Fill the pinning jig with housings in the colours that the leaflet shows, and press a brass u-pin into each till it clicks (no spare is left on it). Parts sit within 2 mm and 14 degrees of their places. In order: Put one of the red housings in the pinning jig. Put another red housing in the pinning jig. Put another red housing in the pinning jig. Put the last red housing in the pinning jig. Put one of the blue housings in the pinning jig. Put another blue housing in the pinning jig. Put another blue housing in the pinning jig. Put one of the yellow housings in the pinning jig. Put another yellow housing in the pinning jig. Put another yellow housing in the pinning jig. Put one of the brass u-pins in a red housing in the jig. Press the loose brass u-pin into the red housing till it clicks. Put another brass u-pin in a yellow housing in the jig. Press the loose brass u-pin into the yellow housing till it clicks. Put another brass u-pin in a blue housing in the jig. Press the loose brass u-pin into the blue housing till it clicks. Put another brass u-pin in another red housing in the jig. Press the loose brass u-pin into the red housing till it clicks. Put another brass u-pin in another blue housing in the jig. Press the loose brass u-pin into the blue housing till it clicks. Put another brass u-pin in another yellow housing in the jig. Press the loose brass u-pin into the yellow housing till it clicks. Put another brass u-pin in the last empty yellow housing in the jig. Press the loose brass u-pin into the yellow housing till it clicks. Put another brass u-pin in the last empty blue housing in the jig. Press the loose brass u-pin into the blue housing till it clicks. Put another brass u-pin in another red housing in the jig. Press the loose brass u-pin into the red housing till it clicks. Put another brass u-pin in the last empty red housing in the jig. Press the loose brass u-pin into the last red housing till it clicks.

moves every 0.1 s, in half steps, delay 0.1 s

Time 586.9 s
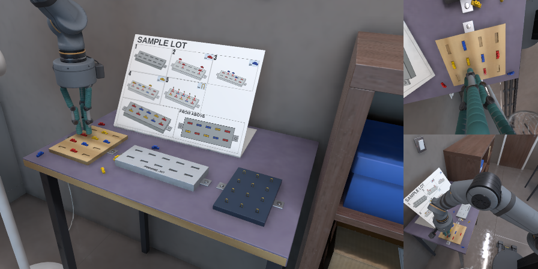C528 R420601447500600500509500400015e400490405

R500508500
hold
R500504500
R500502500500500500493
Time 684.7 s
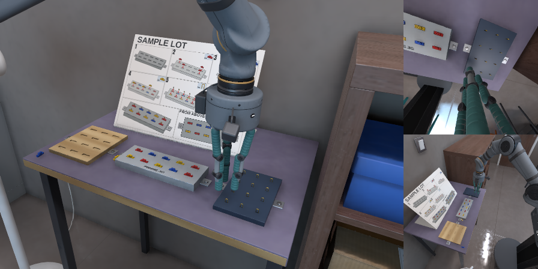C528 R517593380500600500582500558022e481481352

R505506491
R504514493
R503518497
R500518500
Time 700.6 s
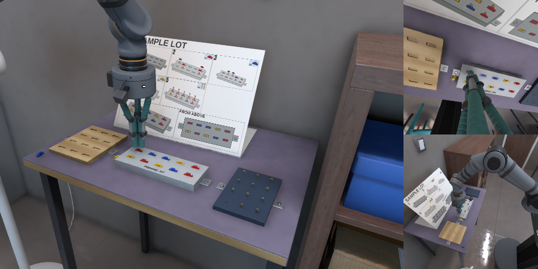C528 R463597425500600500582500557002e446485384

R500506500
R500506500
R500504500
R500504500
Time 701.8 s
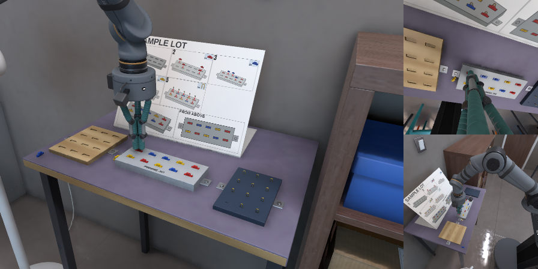C528 R463599425500600500582500557002e446486384

hold
hold
R500498500
R500494500
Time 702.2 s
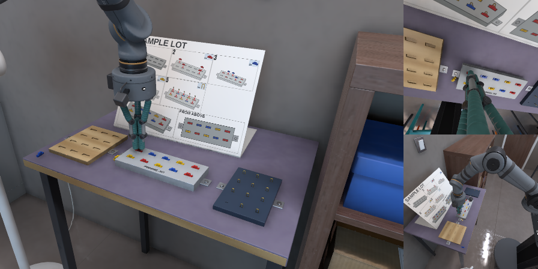C528 R463599425500600500582500557002e446486384

R500492500
R500492500
hold
R502502501
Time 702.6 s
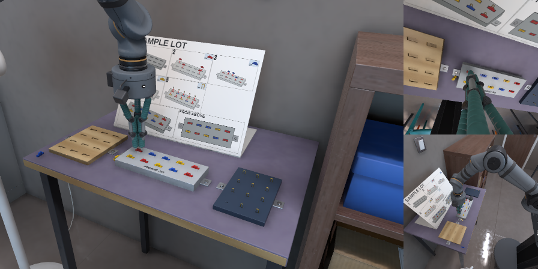C528 R463597425500600500582500557002e445485384

R502506501
R500506500
R500504500
R500504500
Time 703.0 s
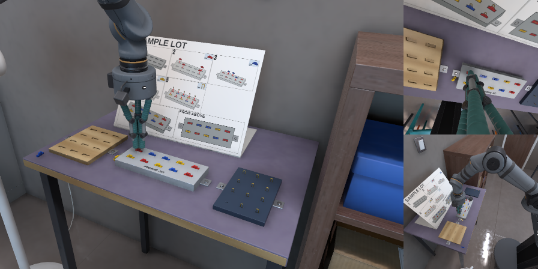C528 R463598426500600500582500557002e446486384

R500504500
R500504500
hold
hold
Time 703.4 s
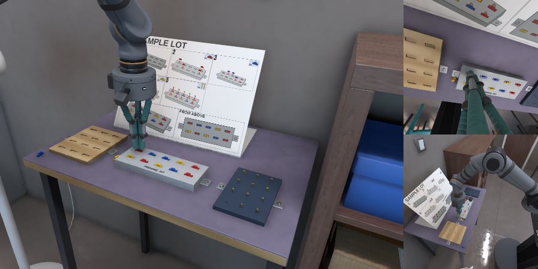C528 R463599426500600500582500557002e446486384

hold
R500504500
R500506500
hold
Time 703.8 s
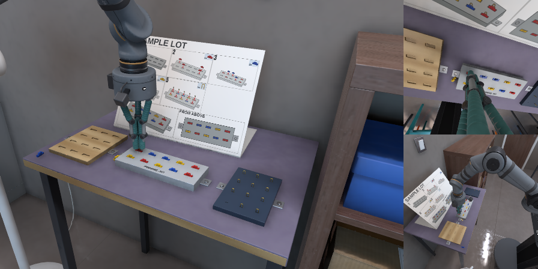C528 R463599426500600500582500557002e446486384

hold
R498500499
R498494499
R500488500
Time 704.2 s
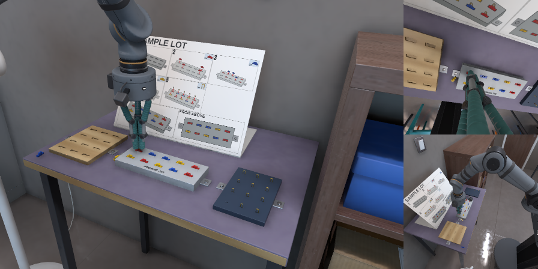C528 R463599425500600500582500557002e446486384

R502484501
R502480507
R502478510
R502486507
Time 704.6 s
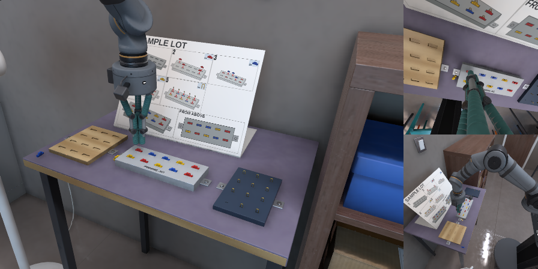C528 R463595426500600500582500557002e445484383

hold
hold
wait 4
R498506496
R496512492
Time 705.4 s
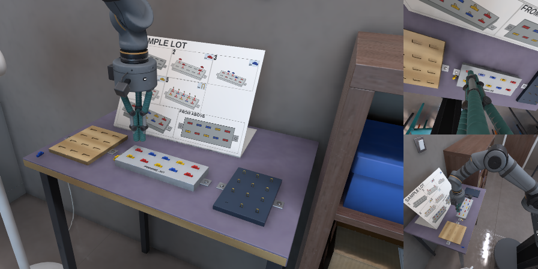C528 R464594427500600500582500557002e445484383

R496514492
R498512496
R498512499
R500510500
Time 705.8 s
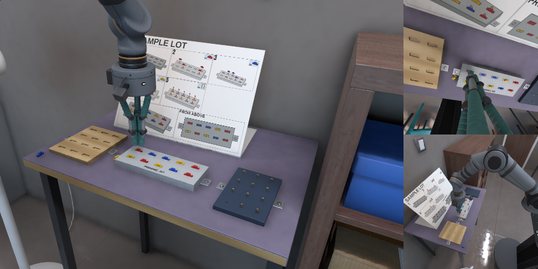C528 R463596425500600500582500557002e445484383

R500506500
R500504500500498500500
R500504500
R502506501
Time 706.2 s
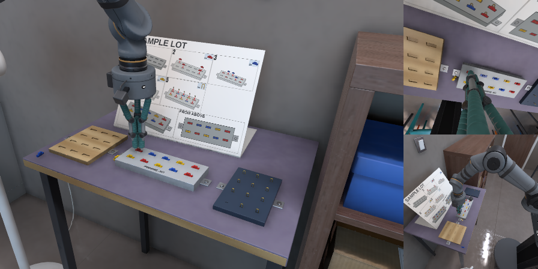C528 R463598425500600500582500557002e446485384

hold
R500504500
hold
hold
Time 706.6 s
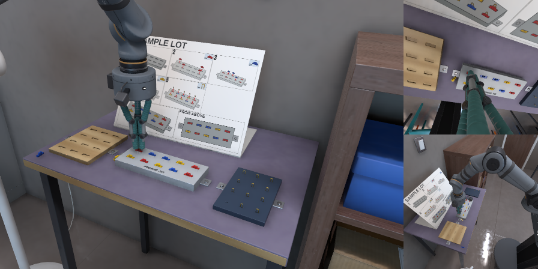C528 R463599426500600500582500558002e446486384

hold
hold
hold
R500504500
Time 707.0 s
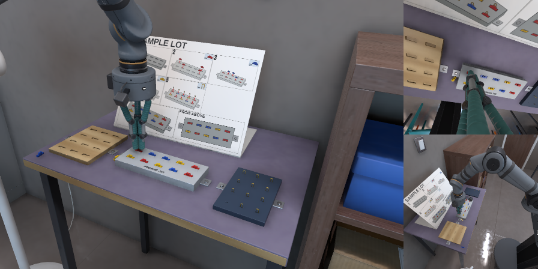C528 R463599425500600500582500557002e446486384

hold
hold
hold
hold
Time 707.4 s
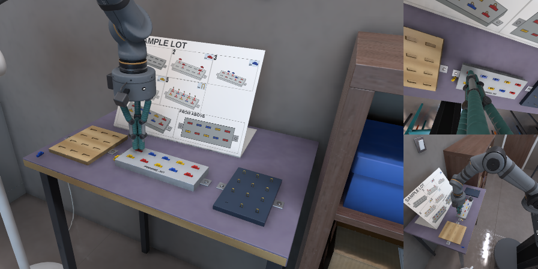C528 R463599425500600500582500558002e446486384

R500498500
R500494500
R500492500
R502492501
